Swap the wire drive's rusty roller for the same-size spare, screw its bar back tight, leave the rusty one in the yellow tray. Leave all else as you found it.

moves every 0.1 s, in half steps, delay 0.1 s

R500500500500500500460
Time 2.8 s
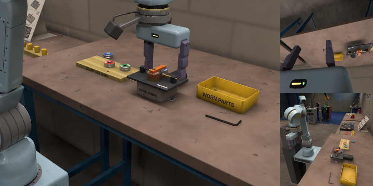C525 R508563421499600500425499567072e431518446

R501502508500510500460
R502504519500526500460
R502506534500546500460
R504508547500564500468
R503510556500574500500
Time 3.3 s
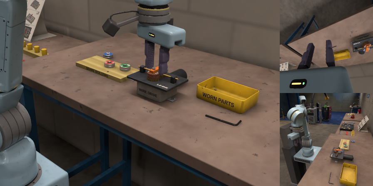C525 R508564425499600500440499580033e430518447

R504510557500576500500
R505510555502576499500
R505512555502576499500
R505512555500576500500
R504512557500578500500
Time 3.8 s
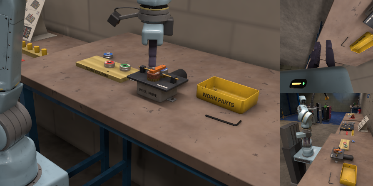C525 R510567442500600500514500599015e429517451

R504514557500578500500
R503514556502576499500
R506514557503578501500
R505512555501578502500
R505514555500578500500
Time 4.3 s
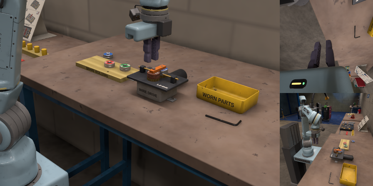C525 R511570456500600500572500569015e429517453

R503514556502576499500
R503514556502576499500
R503516556500578500500
R503516556500578500500
R506516557503578501500
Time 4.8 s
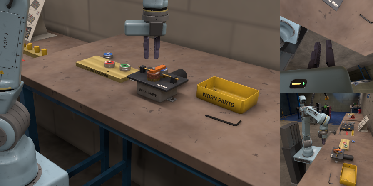C525 R512575473500600499600500496015e432518456

R506516557503576501500
R503516556502576499500e520504506
R503518556500578500500
R505518555500580500500
R504516553502572499500
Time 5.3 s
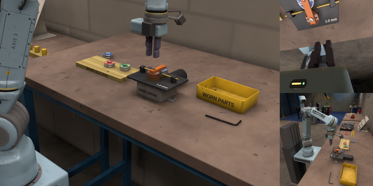C525 R514579488499600499571500430015e437519459

R502512543502558499500
R502508530500542500500
R503508521500528500500
R500504511502518499500
hold
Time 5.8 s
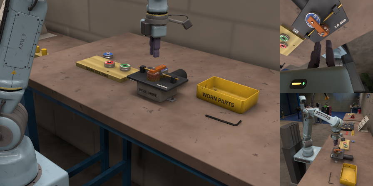C525 R514582497500600500534500406015e441521463

R500500500
hold
hold
R500512500
R501526502
R501538502
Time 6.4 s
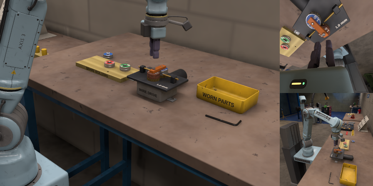C525 R514583498500600500533500406015e441521463

R501542502
R500536500
R500524500
R499512503
R498504505500500500485
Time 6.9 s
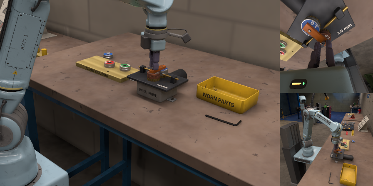C525 R514593498500600500533500406015e443521463

R499500503
hold
hold
hold
hold
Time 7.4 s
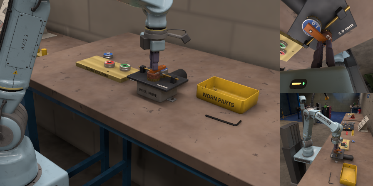C525 R514593499500600500533500406009e443521463

R500498500500492500500
R499498503500456500500
R496498506500418500500
R494500507498400501500e506502489
R494500505498398501500
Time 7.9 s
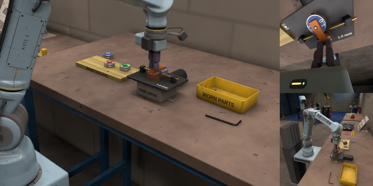C525 R515593499500600500569500427009e444521463

R495500504500398500500
R497500503498398501500
R501500502498396501500
R499500503498398501500
R499498503498398501500e511502486
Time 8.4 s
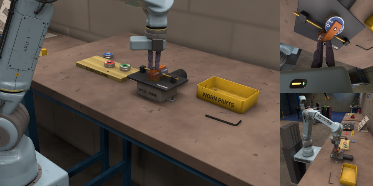C525 R515593500500600500599500517009e446522461

R499498503498398501500
R498498501500396500500
R498498501499398498500
R498498501499400498500
R497498499499398498500e506504484
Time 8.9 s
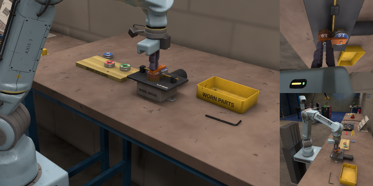C525 R514593501500600500542500591009e448522458

R497498499499398498500
R497498499499398498500
R497498499499398498500
R497498497499396498500e507502481
R498498496499398498500
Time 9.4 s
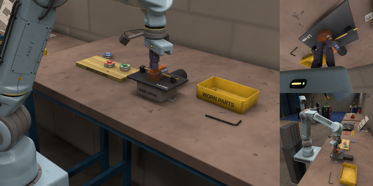C525 R513593500499600500448499585009e449523454

R498498496499398498500
R500498496499398498500
R500498496499396498500e513506476
R500498496499396498500
R502498495500392500500
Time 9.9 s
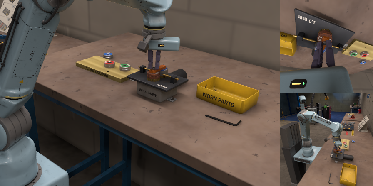C525 R513593500500600500400500504009e452525448

R502498495500392500500
R503498497500394500500e522514470
R503498497500394500500
R503498497502426499500
R501498497502468499500
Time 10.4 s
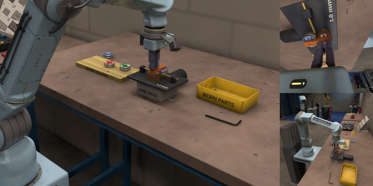C525 R513593499500600500442499418009e458528441

hold
hold
R498498501500548500510
R496498502500594500506e479488523
R495500502500608500500
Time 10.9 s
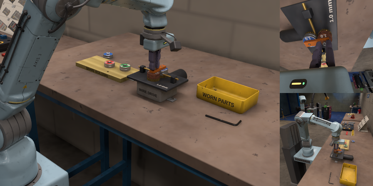C525 R513593499500600500429500429016e457528441

R495502502500606500500
R496500506500604500500
R499500507501604502500
R502500505500604500500e489494520
R502500505500604500500
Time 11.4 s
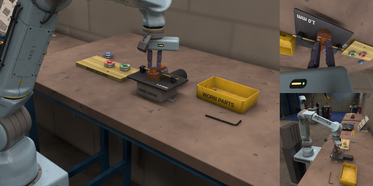C525 R512593500500600500403500522015e451524449

R502500505500602500500
R502500505500602500500
R503500503502600499500
R505500502502602499500e498498510
R505500502501604502500
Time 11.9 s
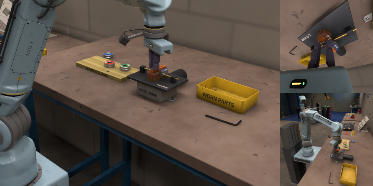C525 R513593501501600500464500593015e449523454

R507500501501602502500
R506500499500602500500
R505500498500602500500
R505500498501602502500
R505500496501602502500
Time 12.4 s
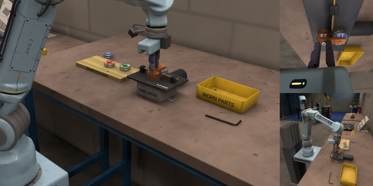C525 R515593501500600500557500582015e448523458

R504500494500602500500e495500504
R502500495502602499500
R502498495502602499500
R500498496500602500500
R499500494501602502500
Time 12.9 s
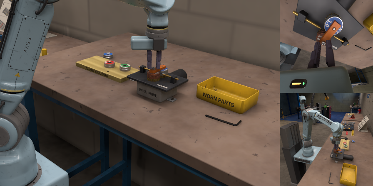C525 R516593500500600500600500499015e446522460

R497502493503602501500
R498500495500600500500
R497500497500602500500e495498502
R496500500502602499485
R496500500500550500500
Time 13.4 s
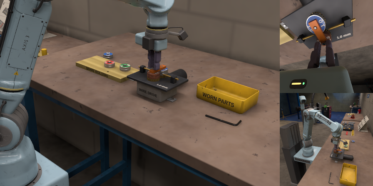C525 R515593498500600500564500423015e444522463

R499500503500464500500
R503500501500412500500
R503500501500398500500
R501500502499396498500
R501500502497398499500e509502487
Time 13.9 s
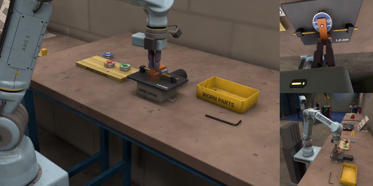C525 R515593499500600500588500452008e445522462

R501500502497396499500
R501500502498400501500
R499500503498398501500
R499500503499396498500
R498500501499398498500
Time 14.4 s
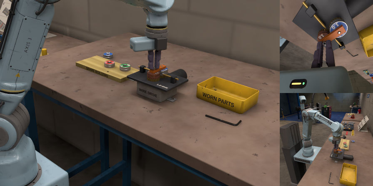C525 R515593500500600500589500546008e447522460

R498500501499398498500e507502486
R498500501499398498500
R497500499499398498500
R497500499499398498500
R497500499499398498500
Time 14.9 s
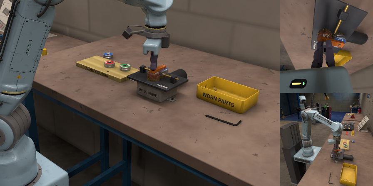C525 R514593501500600500521500598008e448523456

R497500499499398498500e508504483
R498500496499398498500
R498500496499396498500
R498500496499396498500
R498500496499396498500e512504479
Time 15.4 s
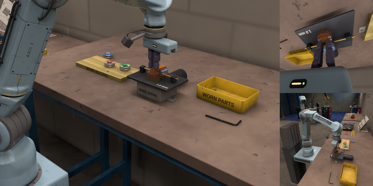C525 R513593500500600500431499573008e449523452

R500500496499398498500
R500500496500398500500
R500500496499396498500
R502500495499396498500e519512474
R503500497500394500500
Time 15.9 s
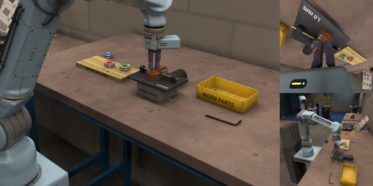C525 R513593499500600500401500483008e453525447

R503500497500394500500
R503500497500408500500
R501500497500446500500
hold
hold
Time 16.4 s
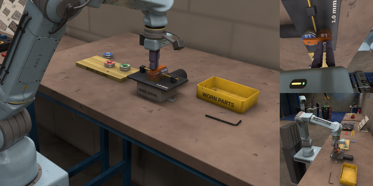C525 R513593499500600500448500415009e458528441

R497500499500546500510e490494507
R496500500500592500506
R495500502500608500500
R496500506500608500500
R498500505502604499500e482490524
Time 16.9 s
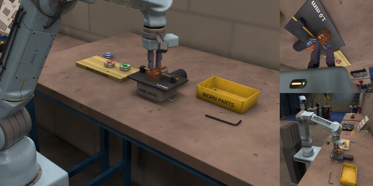C525 R513593499500600500407500464015e454526445

R498500505502602499500
R500500504500604500500
R501500508500602500500
R503500507500602500500
R504500505501602502500e498498514
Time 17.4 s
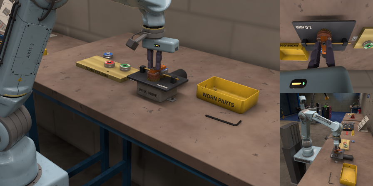C525 R512593500500600500413500549015e449523451

R506498504501602502500
R505500502500604500500
R503500503500604500500
R504500500500602500500e500500509
R508500499501602502500
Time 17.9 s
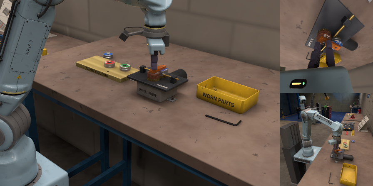C525 R514593501500600500493500600015e448523456

R507500497501602502500
R505500498500600500500
R503500497500602500500
R503500497502604499500
R502500495502604499500
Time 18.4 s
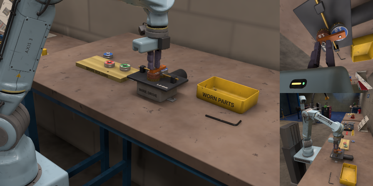C525 R515593500500600500584500555015e447523459

R501500493501602502500e497498503
R501500493501600502500
R501500493500602500500
R496500495500602500500
R496500495502602499500
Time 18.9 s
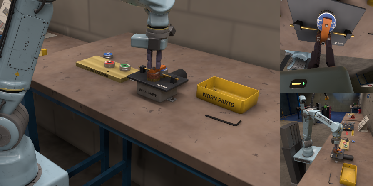C525 R515593499500600500592500460015e446522462

R497500497502602499500
R496500500500602500485
R496500500500548500500
R499500503500464500500e504502489
R501498502500412500500
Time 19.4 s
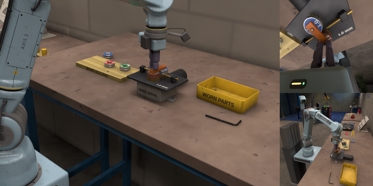C525 R514593499500600500544500410010e443521464

R501498502500396500500
R501498502500396500500
R501498502498398501500
R501498502497398499500
R501498502499396498500
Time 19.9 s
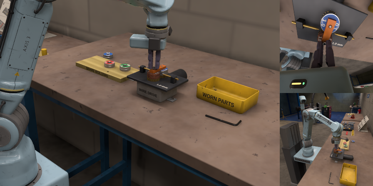C525 R515593500500600500599500488008e445522461

R499498503499396498500e509502485
R498498501499400498500
R498498501499400498500
R498498501499398498500
R498498501497398499500
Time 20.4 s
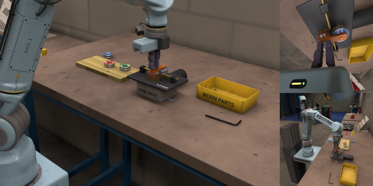C525 R514593500500600500572500569008e447522458

R497498499499398498500
R497498499499398498500e506502484
R497498499499398498500
R499498498499396498500
R499498498499398498500
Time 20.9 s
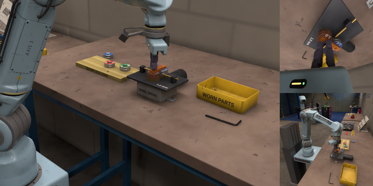C525 R513593501500600500482500598008e448523455

R499498498499396498500e507502481
R498498496499398498500
R500500496499398498500
R500498496500398500500
R500498496500396500500e513508476
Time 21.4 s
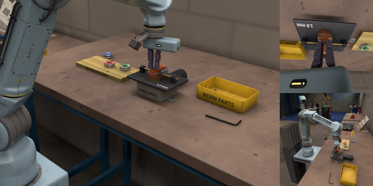C525 R513593500500600500405500531008e450524451

R501498497499398498500
R503498497499394498500
R503498497500394500500e518512472
R503498497502392499500
R503498497502406499500
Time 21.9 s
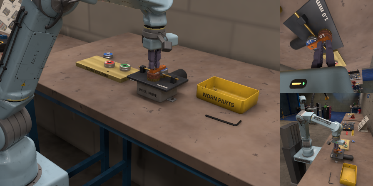C525 R513592499500600500422499437008e455526444

R501498497500448500500
R500498500500484500500
hold
hold
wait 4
R497498499500544500510
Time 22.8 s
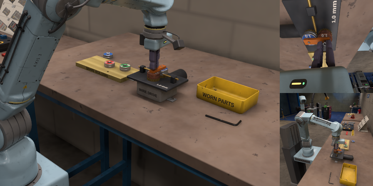C525 R513592499500600500447500415008e457528441

R494498501500590500506e480486518
R493498503500608500500
R497500503500606500500
R498500505502604499500
R498500505502604499500
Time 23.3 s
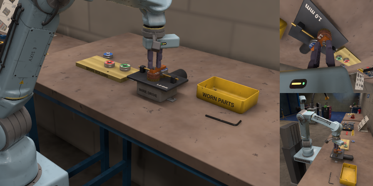C525 R512592499500600500402500482015e452525447

R500500504500604500500e491496519
R501500506501602502500
R504500505501602502500
R504498505500602500500
R504500505500604500500
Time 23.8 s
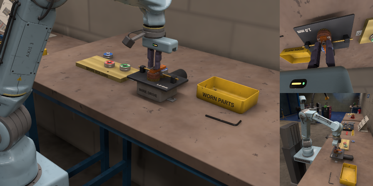C525 R513592501500600500431500572015e449523452

R505500502500602500500
R507500501500602500500e502500510
R505500502501602502500
R506500499501602502500
R506500499500602500500
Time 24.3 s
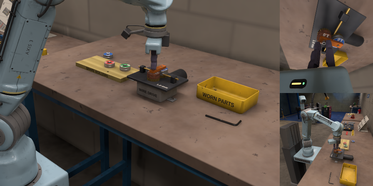C525 R514592501500600500522500598015e448523456

R505500496500602500500
R505500496502602499500
R505500496500600500500
R502500495501602502500e497500503
R502500495502602499500
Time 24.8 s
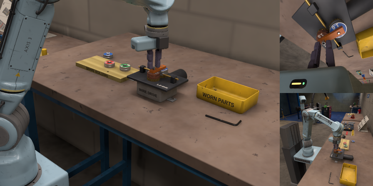C525 R515592500500600500593500537015e447522460

R499500494500602500500
R498500495501602502500
R498500495503602501500
R498500495500602500500
R497500497500602500500
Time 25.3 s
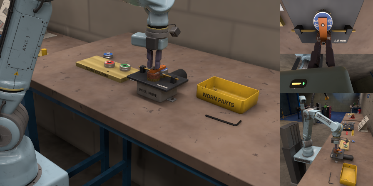C525 R515592498500600500582500443015e445522462

R495500498500598500500e492498501
R496498500500552500485
R499500503500470500500
R502500504500414500500
R502500504500398500500
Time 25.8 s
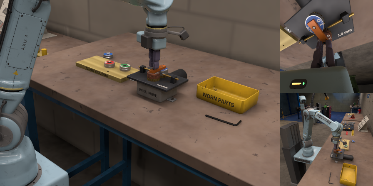C525 R514592499500600500553500415009e444522463

R502500504500398500500
R502500504500398500500
R501500502499396498500e508502488
R499500503499398498500
R499500503500398500500
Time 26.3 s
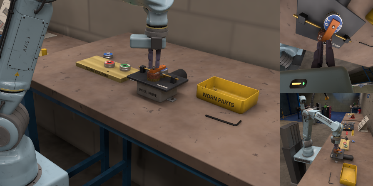C525 R515592500500600500600500497008e445522461

R499500503497396499500
R499500503499398498500
R496500502500398500500e507502486
R496500502499398498500
R496500500499398498500
